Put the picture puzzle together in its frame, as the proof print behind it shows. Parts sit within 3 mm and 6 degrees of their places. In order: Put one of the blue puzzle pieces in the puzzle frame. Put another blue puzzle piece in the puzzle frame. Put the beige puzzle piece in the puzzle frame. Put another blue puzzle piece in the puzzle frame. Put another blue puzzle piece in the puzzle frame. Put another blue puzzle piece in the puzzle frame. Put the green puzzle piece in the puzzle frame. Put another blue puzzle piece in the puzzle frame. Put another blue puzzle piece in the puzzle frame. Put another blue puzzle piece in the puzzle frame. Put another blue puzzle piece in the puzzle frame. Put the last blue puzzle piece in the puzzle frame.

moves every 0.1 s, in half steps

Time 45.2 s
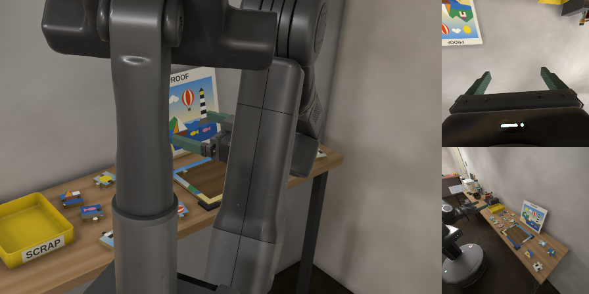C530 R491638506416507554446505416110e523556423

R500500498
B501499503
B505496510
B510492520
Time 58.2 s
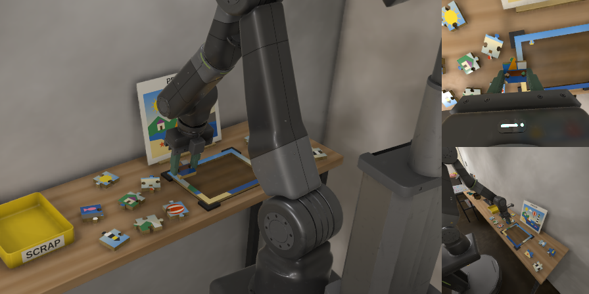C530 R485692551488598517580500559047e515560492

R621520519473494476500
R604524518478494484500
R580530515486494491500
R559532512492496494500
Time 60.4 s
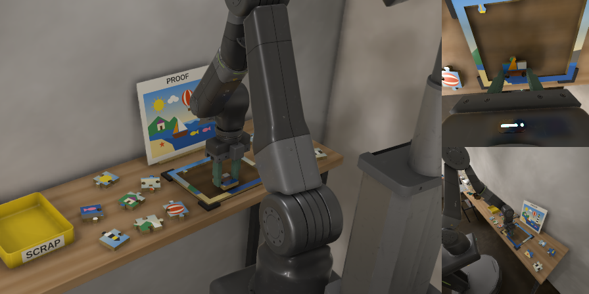C530 R512703556500600500577500564047e519565508

R503502500
R501506499
R501508499
R500508497
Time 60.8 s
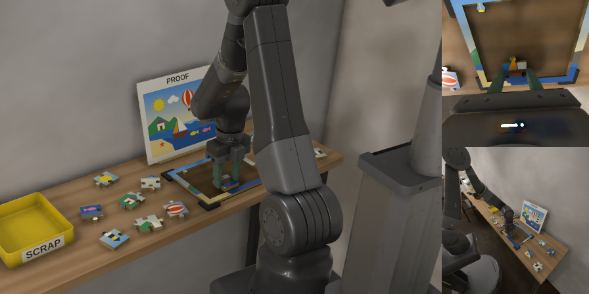C530 R512704556500600500576500565047e519566509

R501506499
R501506499
R500504497
R500502497
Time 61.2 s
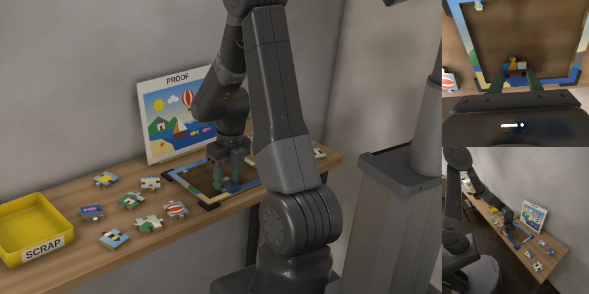C530 R513705556500600501576500565047e518566510

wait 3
R501498499500500500510
R501498499500500500508
hold
hold
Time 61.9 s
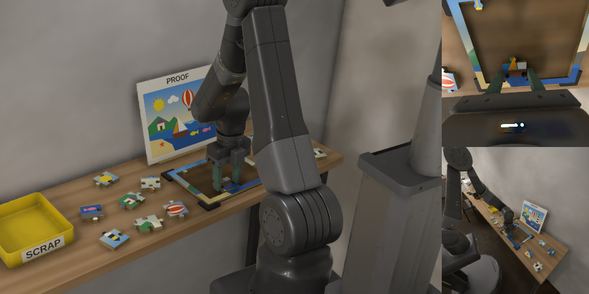C530 R513706556500600500576500565055e518567510

hold
hold
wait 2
R500484497
R504468502500500500509
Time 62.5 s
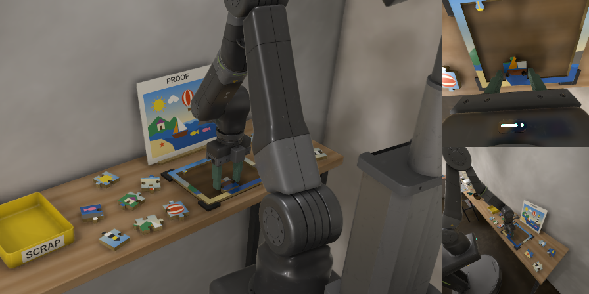C530 R513703556500600500576500565055e519566509

R527456519503504500500
R553452539507508502500
R577458560517510504500
R592470574527512503500
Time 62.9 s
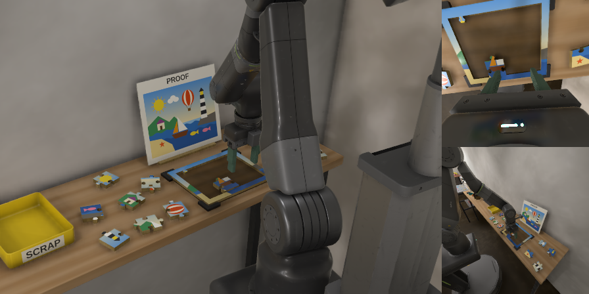C530 R525694566498600509580496560064e527562505

R603480580530514500500
R604486582527514500500
R604494579514512498500
R605500573500514497500
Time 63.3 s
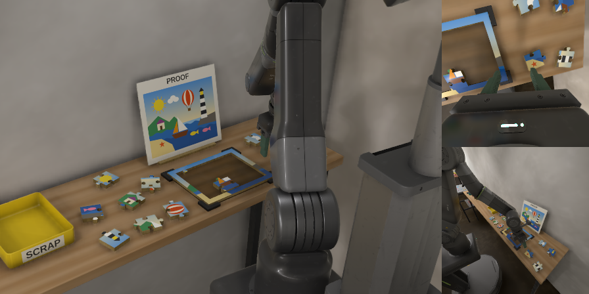C530 R548692583500597523586488550064e537563510

R605508570485514498500
R601514566473514500500
R590520559473512503500
R579522550479510503500
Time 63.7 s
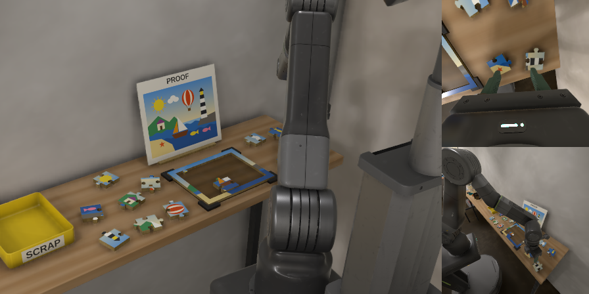C530 R566695596500600507590497544064e547573526

R561526539487508501500
R544528528493506501500
R525526516497504500500
R512520505
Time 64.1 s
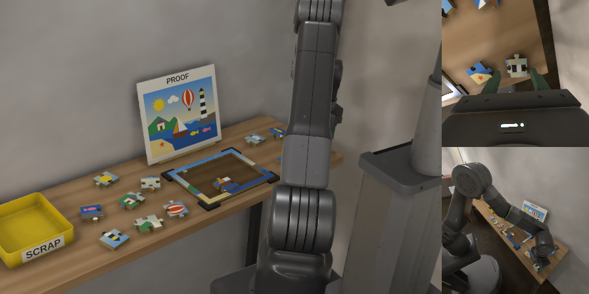C530 R577701603499600500592501539064e553583536

R503510500
hold
hold
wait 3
R497498497
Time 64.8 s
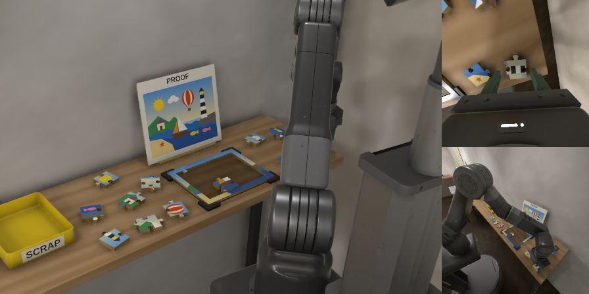C530 R577703603500600500592500539064e553584537

hold
hold
hold
R500502500
R499508501
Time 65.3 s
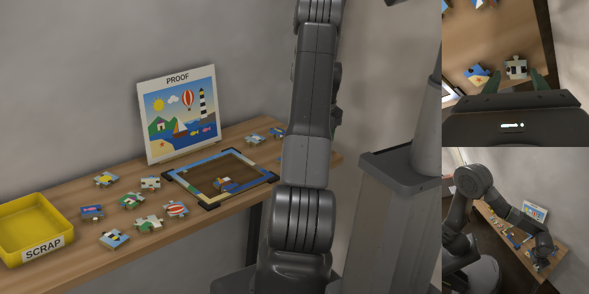C530 R577703603500600500592500539064e553584537

R499512501
R500512500
R500510497
R500508497
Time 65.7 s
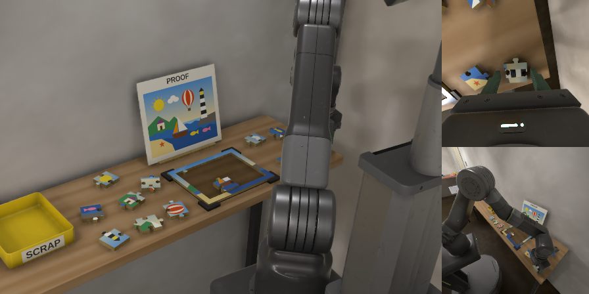C530 R577706604500600500592500539064e553585539

R499504499
R499502499
hold
R500498497500500500477
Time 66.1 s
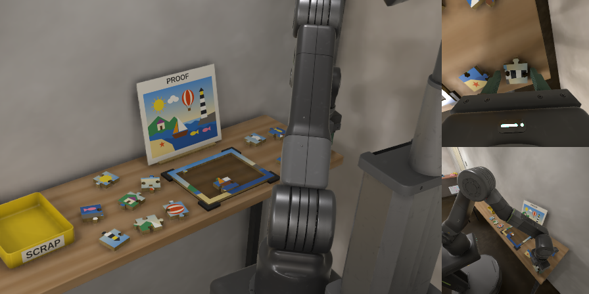C530 R577707604500600500592500539064e553586539

hold
hold
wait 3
R499498499500500500493
hold
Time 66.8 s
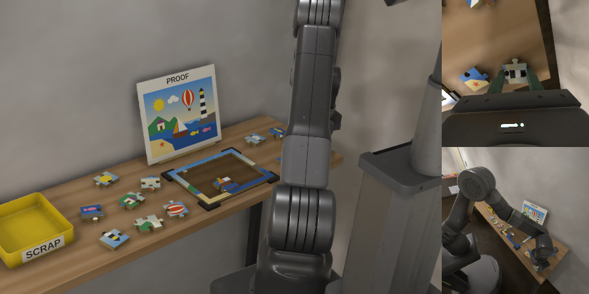C530 R577707604500600500592500539047e553586539

R499498499501500499504
hold
R500498497500500500500
hold
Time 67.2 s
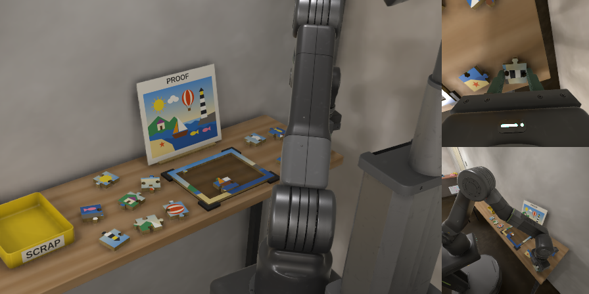C530 R577707604500600500592500539047e553586539

hold
hold
hold
R497482497
R492466494500492500500
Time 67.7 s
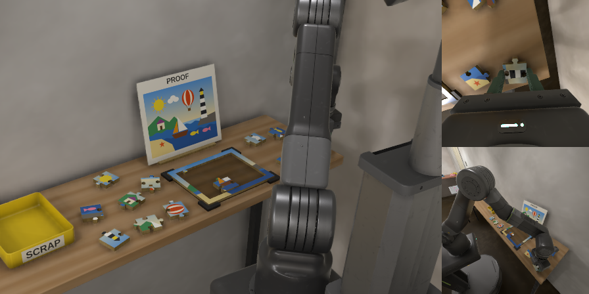C530 R577704604500600500592500540047e553585538

R467456484501468499500
R439456474506440498500
R418464468510422496500
R410476462510412496500
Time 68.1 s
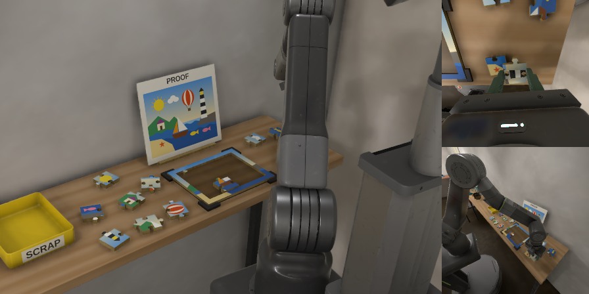C530 R563697598501600505563495577047e546577530

R407486462509408495500
R406490460506408495500
R406496457499408496500
R408502456493410495500
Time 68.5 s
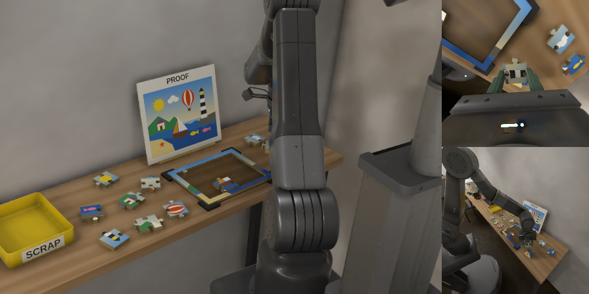C530 R543695590500600508499492600047e537571522

R411510456490412495500
R416514459489416496500
R430520466490430498500
R446524475494446500500
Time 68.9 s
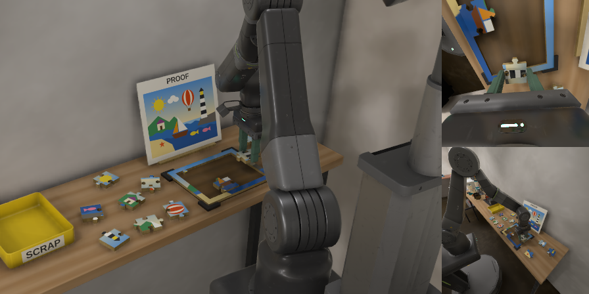C530 R526699582501600500444500583047e527571520

R467524484497468500500
R485520492500486500500
R496512496501494501500
hold
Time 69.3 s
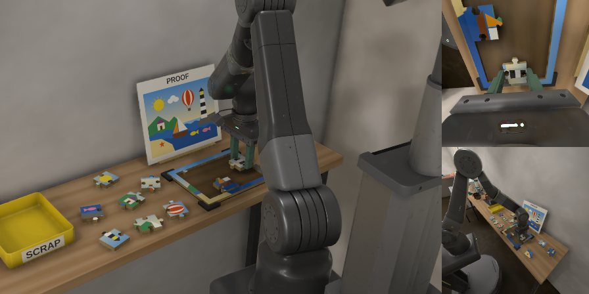C530 R522703581500600500435500576047e524573522

hold
hold
hold
hold
R501498499
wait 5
R500500500
hold
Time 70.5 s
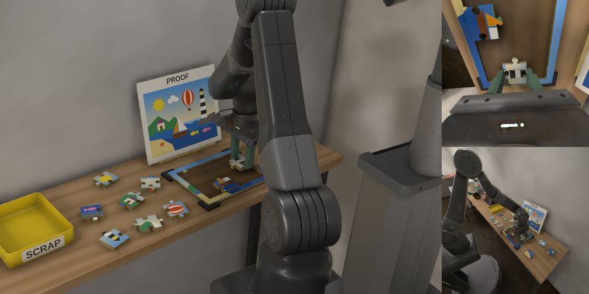C530 R523703581500600500435500576047e524573522

hold
hold
R500498497
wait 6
R500500500
R500504500
R501506499
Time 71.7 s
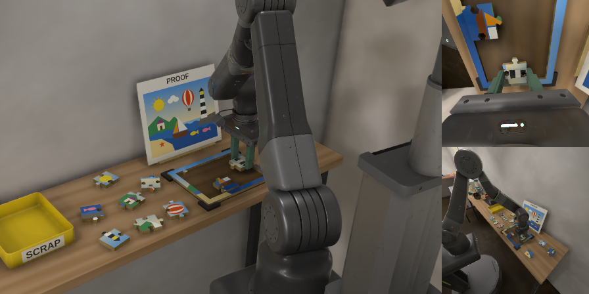C530 R523704581500600500435500576047e524573523

R501504499
R501504499
R500504500
R501504499
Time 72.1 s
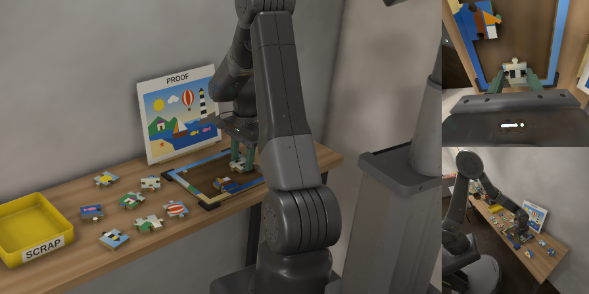C530 R523705581500600500435500576047e524574524

R501502499
hold
hold
R500498497500500500510
R500498497500500500508
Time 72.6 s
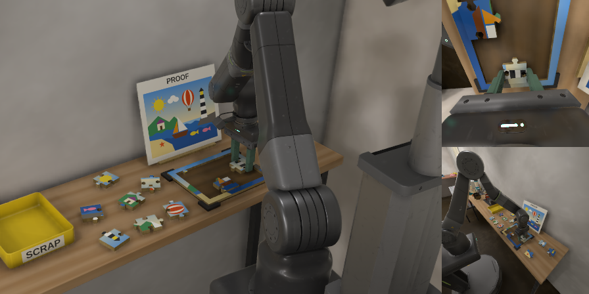C530 R523706581500600500435500576047e524574524

hold
hold
hold
hold
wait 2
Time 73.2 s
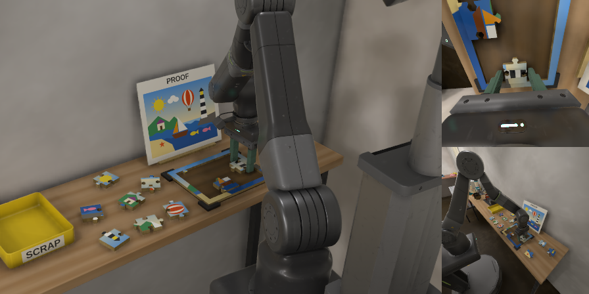C530 R523706581500600500435500576055e524574524

R499484499
R506470500500500500509
R528460507500496500500
R556458518500492500500
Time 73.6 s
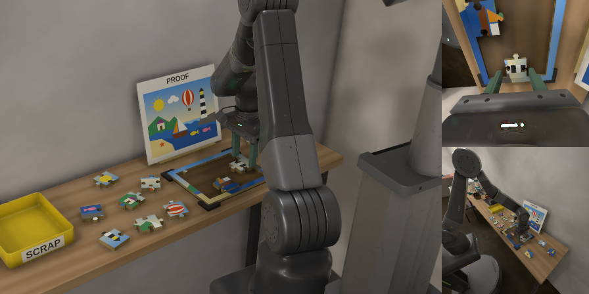C530 R526700582500600500434500575064e526572521

R579468526500490500500
R592484528500488500500
R592500528500488500500
R585510527501490499500
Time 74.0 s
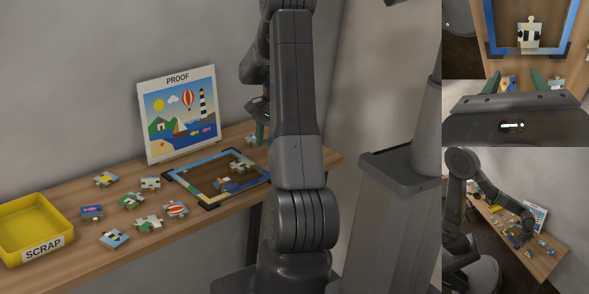C530 R544697588500600500428500570064e536572524

R570518521501492499500
R550522514500494500500
R528522507500496500500
R513518502
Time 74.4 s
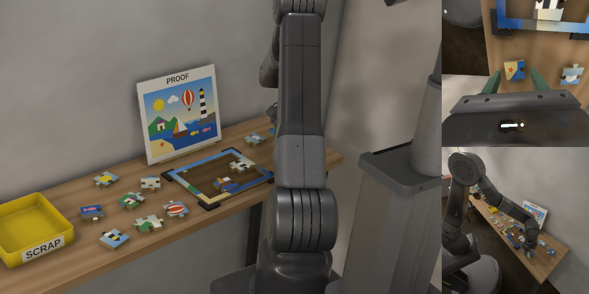C530 R556701592500600500425500566064e542576529

R504508499
hold
hold
hold
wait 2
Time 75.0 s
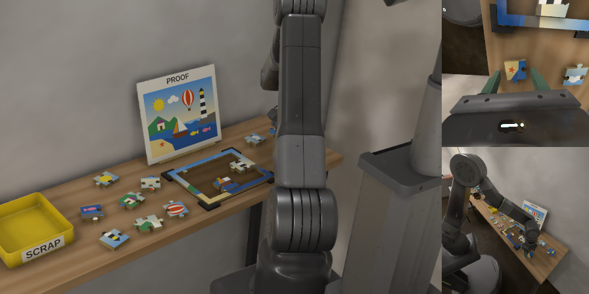C530 R556703592500600500425500566064e542577530

R497498497
hold
hold
hold
R499502499
